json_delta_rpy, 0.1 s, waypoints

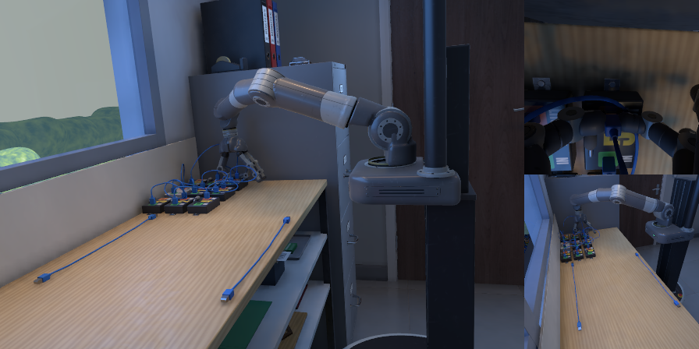R 667 -268 30, -7 2 -100, -100 -2 7, 8, tips 0 -16 155, 30 99 175, 0 15 158, -30 99 175. Base. Camera -11 1330 378, 33 -92 -19, -94 -32 -9

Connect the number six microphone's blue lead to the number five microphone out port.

{"arm": {"position": {"x": 0.1, "y": 0.0, "z": -10.6}, "rotation": {"roll": -0.1, "pitch": -0.1, "yaw": 0.5}, "grip": 0.00, "thumb": {"thumb_x": 0.0, "thumb_y": 21.4, "thumb_z": -12.9}, "index": {"index_x": 0.0, "index_y": -0.2, "index_z": 0.1}, "middle": {"middle_x": 0.0, "middle_y": -36.3, "middle_z": -25.9}, "ring": {"ring_x": 0.0, "ring_y": -0.2, "ring_z": 0.1}}, "base": {"forward": 0.2, "left": 0.0, "turn_left": 0.0}}
